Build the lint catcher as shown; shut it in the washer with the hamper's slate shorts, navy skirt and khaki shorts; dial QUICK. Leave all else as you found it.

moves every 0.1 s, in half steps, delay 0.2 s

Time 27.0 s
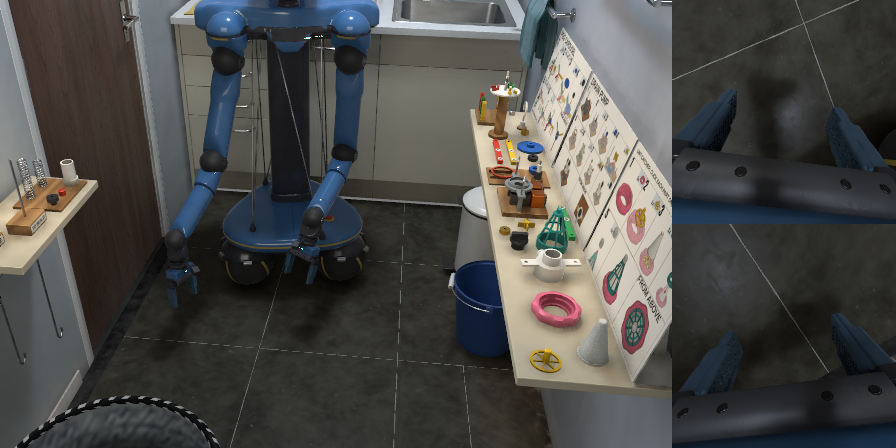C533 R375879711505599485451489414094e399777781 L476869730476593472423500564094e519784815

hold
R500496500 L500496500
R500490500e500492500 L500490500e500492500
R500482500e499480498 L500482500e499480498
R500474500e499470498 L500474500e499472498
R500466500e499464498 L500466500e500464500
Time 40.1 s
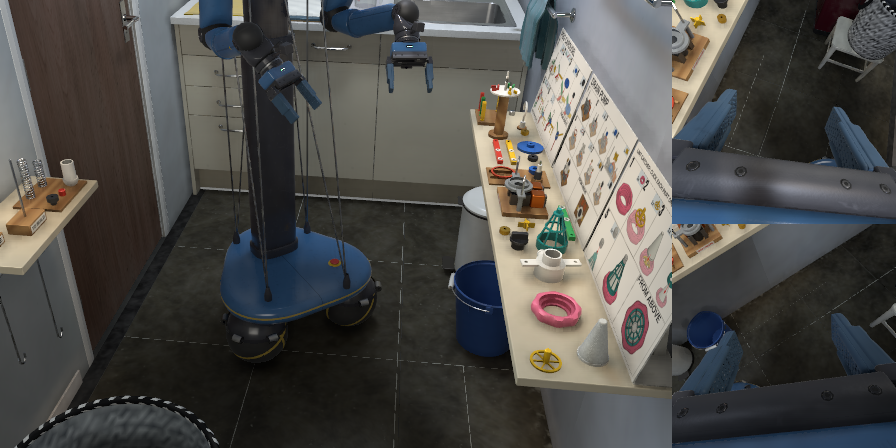C533 R490666627563568463449500414094e420644722 L558666668504568427400500494094e507644774

B539489526
B536490525
B534491524
B532491522
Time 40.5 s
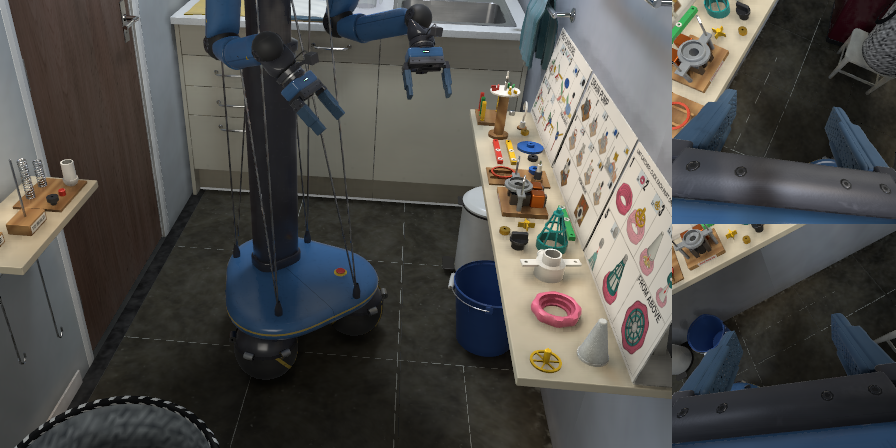C533 R503666613565568468456500410094e428644700 L568666660510568427401500487094e509644759

B529491521
B527492519
B525493517
B521494515
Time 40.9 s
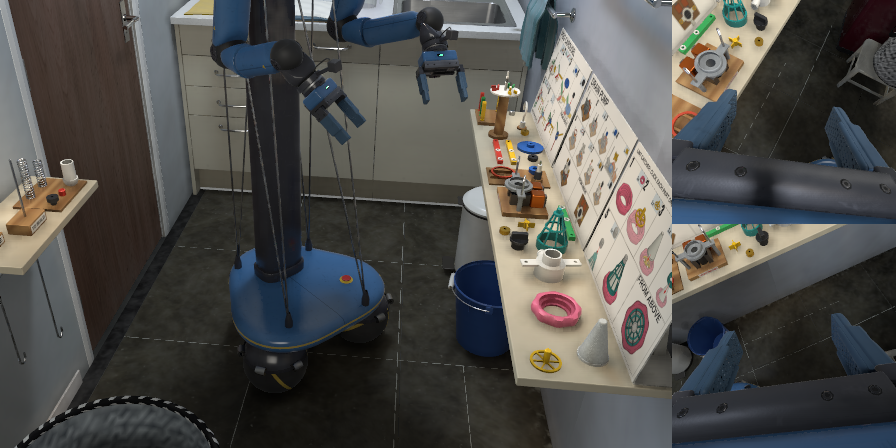C533 R518666600568568473463500407094e435644683 L579666652515568428402500479094e512644748

B518495513
B516496511
B513496509
B509497506
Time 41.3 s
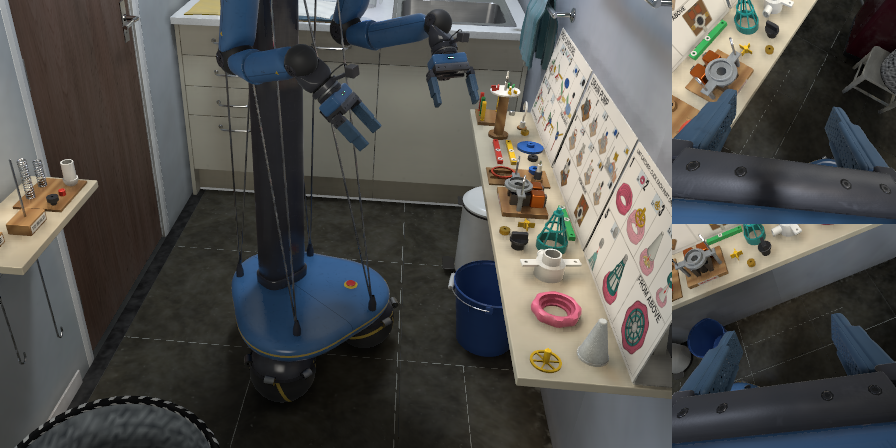C533 R527666593569568476467500406094e440644672 L585666648519568429403500474094e514644740

B506498504
hold
B502498502
B504493506
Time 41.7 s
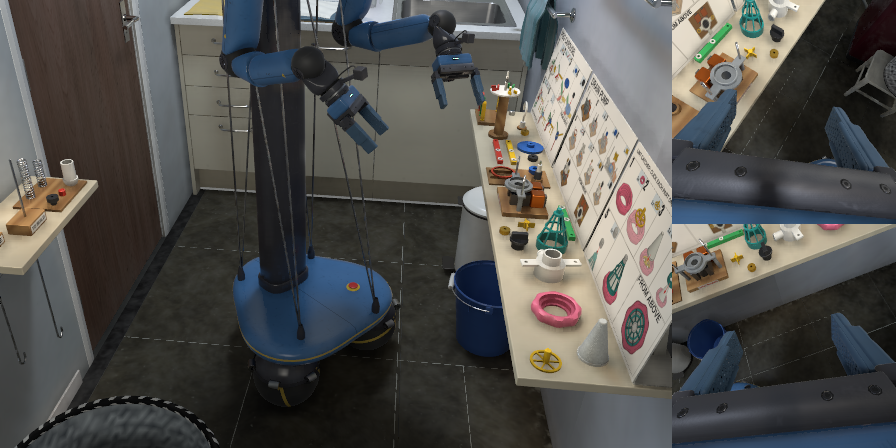C533 R530666591569568477469500405094e443644667 L588666646520568430404500473094e516644737

B509487511
B513481515
B517475519
B521469524
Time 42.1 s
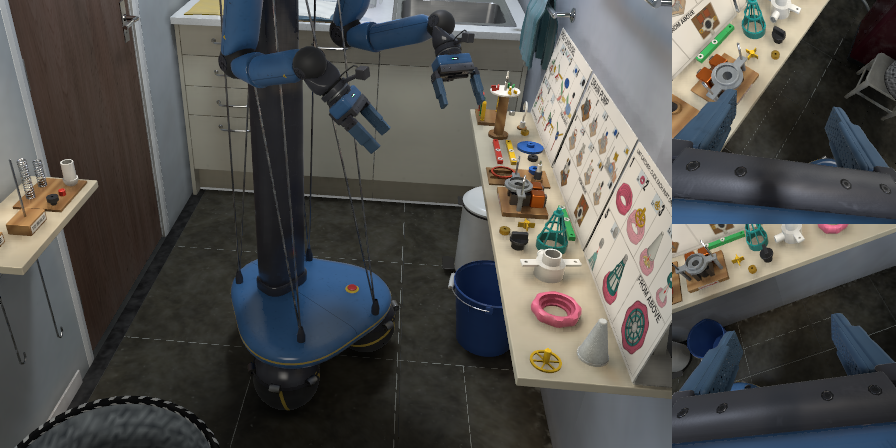C533 R532665589570568479471500404094e443644663 L588665645522568430404500470094e514644734

B525464529
B528460533
B531457536
B534453539
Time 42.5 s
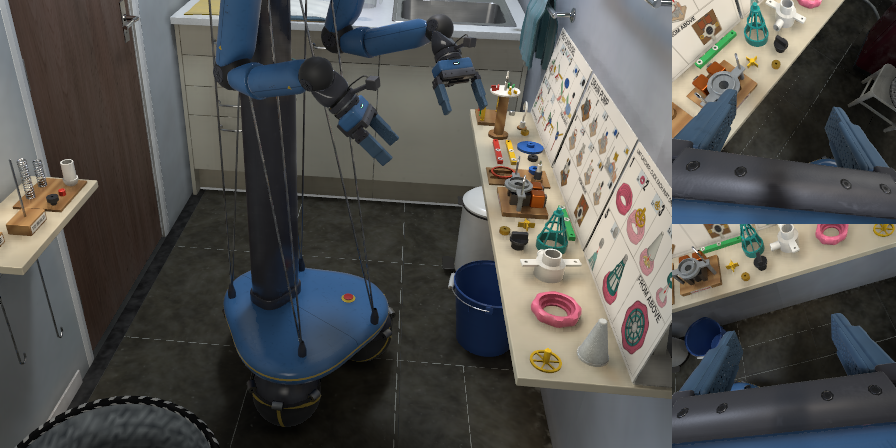C533 R537666574571568485479500402094e442644644 L588666635527568432407500463094e508644720

B536449541
B538447543
B540445545
B541444546
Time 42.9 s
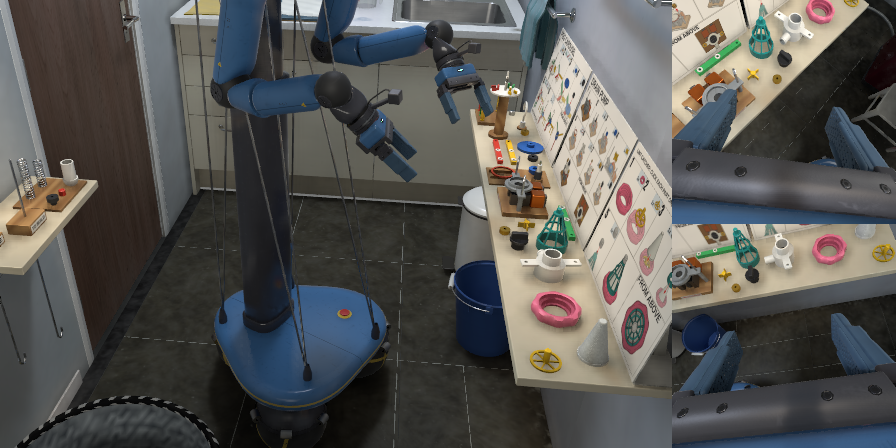C533 R545665559573568492489500401094e444644614 L590666625534568435412500453094e501644697

B541443547
B541443547
B540444546
B539446544
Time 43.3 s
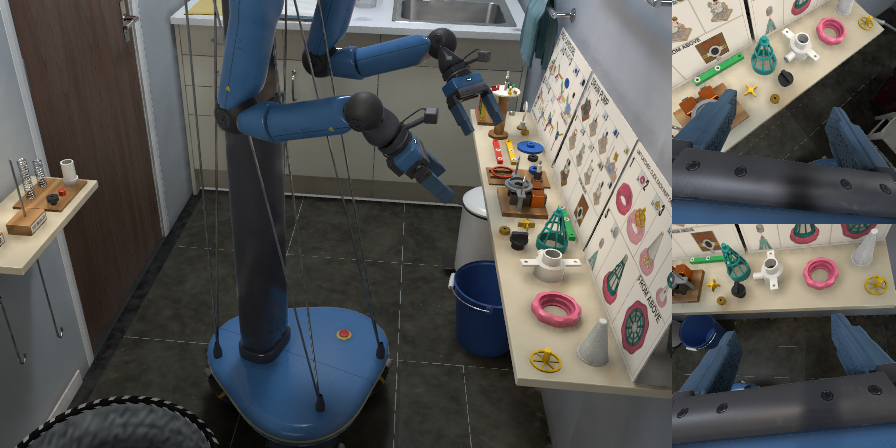C533 R562666535573568504505500400094e452644579 L596666608544568442420500440094e496644669

B538448543
B536450541
B533453538
B531457535
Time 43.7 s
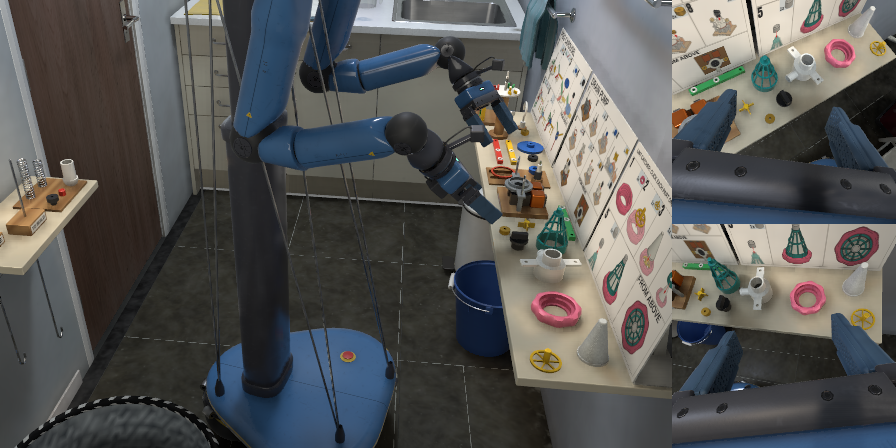C533 R579666518572568514519500402094e464644545 L602666594552568448429500429094e495644641

B528461532
B524465529
B520470524
B516476519
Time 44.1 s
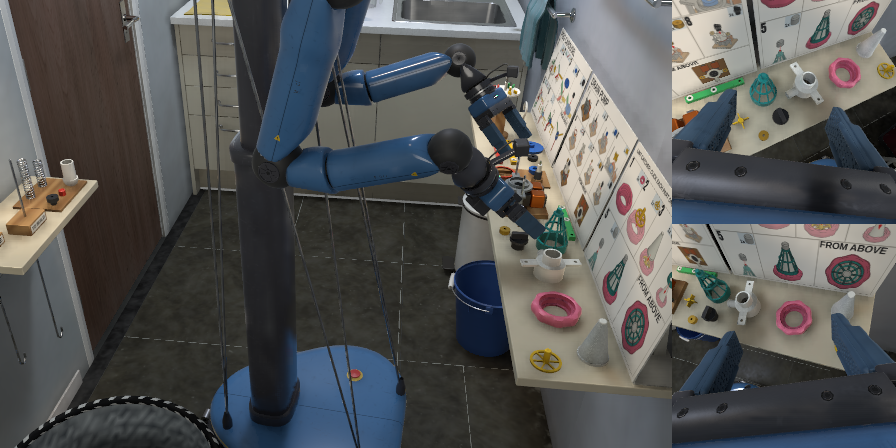C533 R594666506570568522529500404094e477644521 L609666585557568454437500422094e497644619

B512482515
B508488510
B504494505
hold
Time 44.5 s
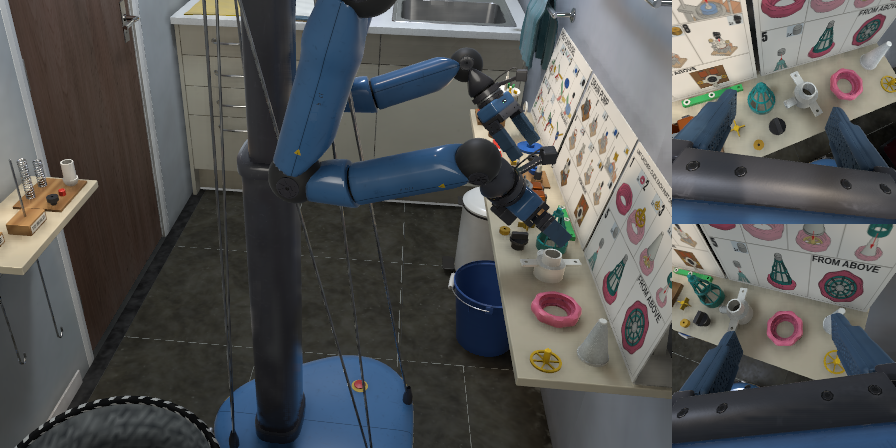C533 R602666501568568526535501406094e486644507 L613666580559568457442500419094e499644607

hold
hold
hold
hold
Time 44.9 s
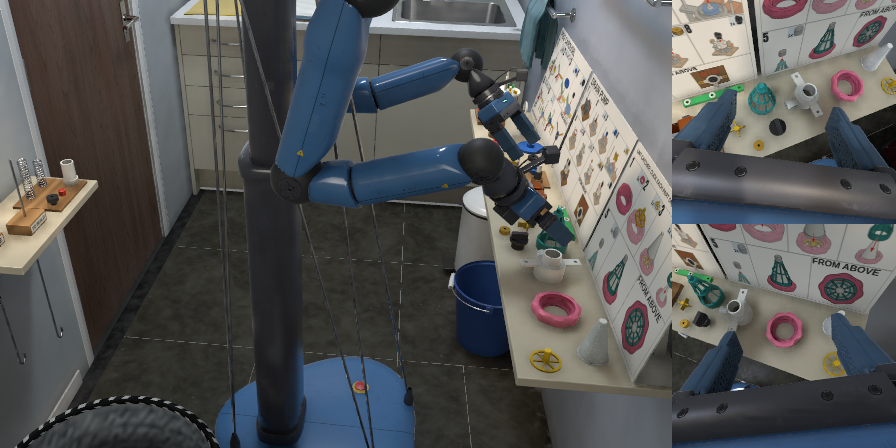C533 R602666501568568526535500406094e487644505 L613666580560568457442500419094e500644605

hold
hold
hold
R499504498500500500490 L500504496500502500500
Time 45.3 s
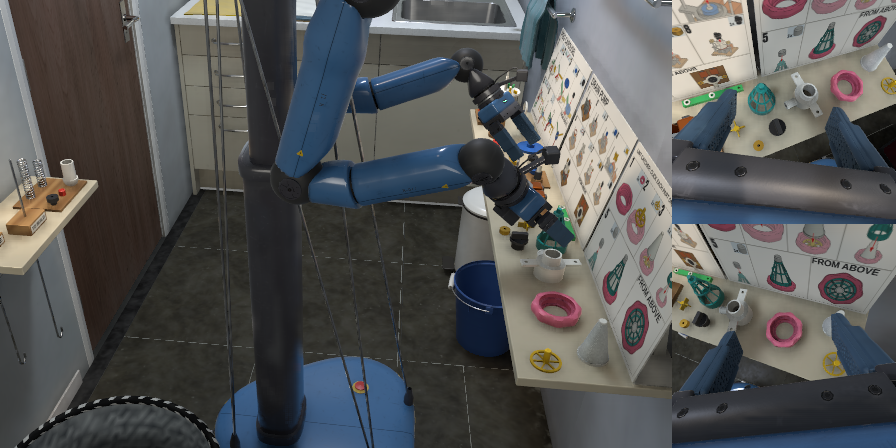C533 R602666501568568526535500406094e487644505 L613666580560568458442500419094e500644605

R497532481500496500500 L501532468496514498500
R497562462498490501480 L502564440494528494500
R500574451498488501500 L503576425493534493500
R499576449499488503475 L501578423491534494500
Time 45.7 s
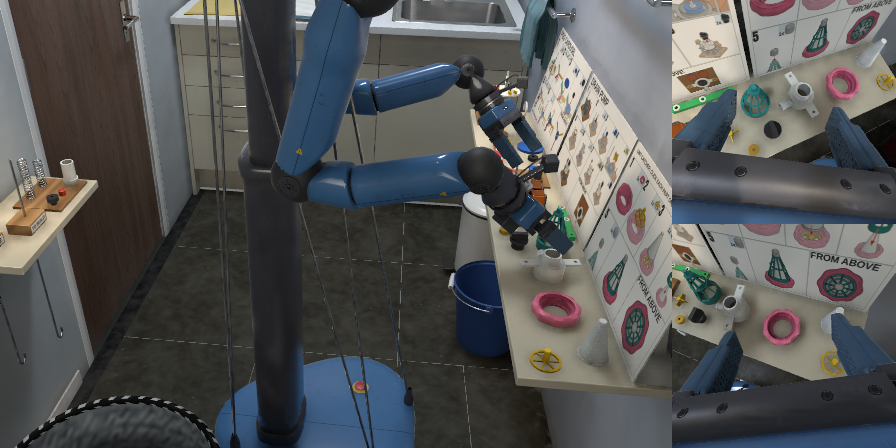C533 R601671498568569527537500407094e487644507 L613671575557567452436499423094e500644606

R498576452499488503500 L500578425491534494500
R496576453498488501490 L500576425491534494500
R495574451498490501500 L499576427491534494500
R495574451499490503491 L498570433491532494500
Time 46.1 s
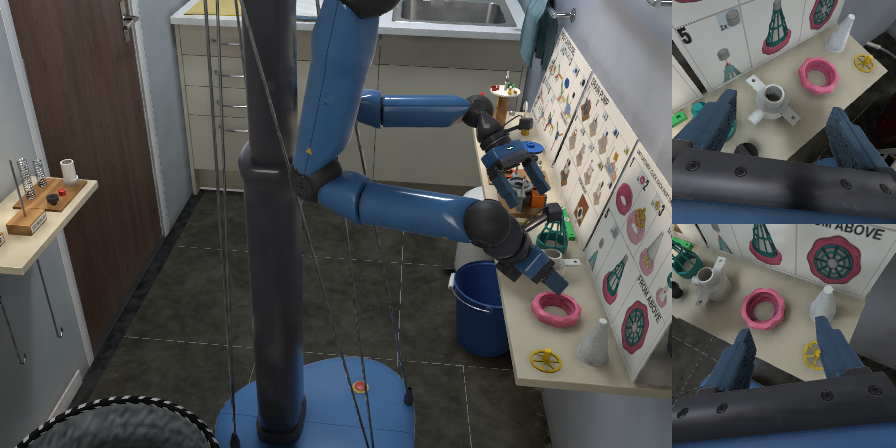C533 R601686488564569533545500411064e495646510 L613686560547561437420499440094e506646608

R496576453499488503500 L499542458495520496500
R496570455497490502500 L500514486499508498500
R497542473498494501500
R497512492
